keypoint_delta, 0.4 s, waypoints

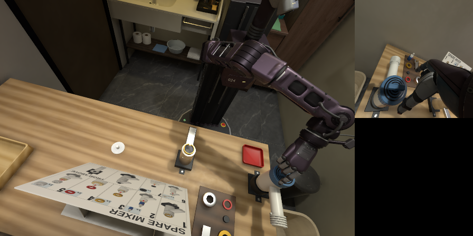R 390 472 144, 4 100 -4, -64 -1 -77, 61, tips 13 -11 103, 13 89 104, 5 37 62, -9 34 56, -18 32 50. Base. Camera 693, 8 82 56, 100 -10 0

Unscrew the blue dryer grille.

R521511488488500506495502512t500500500i501500500m500500500r500500500l500500500 B500500500
